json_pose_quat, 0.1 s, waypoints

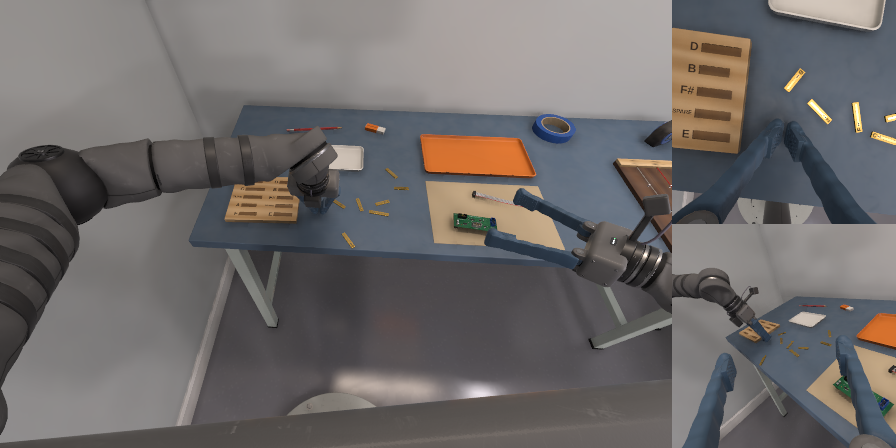R 393 -332 187, 69 70 -18, 69 -71 -14, 124. L 571 -4 29, 32 -5 -95, -15 -99 0, 3. Camera 92 -6 617, 58 -5 -81, -8 -100 0
{"right": {"position": [0.393, -0.332, 0.187], "rotation": [0.287, -0.729, -0.247, -0.571], "gripper": 0.124}, "left": {"position": [0.571, -0.004, 0.029], "rotation": [0.013, 0.984, -0.075, 0.164], "gripper": 0.003}}

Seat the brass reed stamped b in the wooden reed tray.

{"left": {"position": [0.571, -0.004, 0.032], "rotation": [0.013, 0.984, -0.071, 0.164], "gripper": 0.026}}
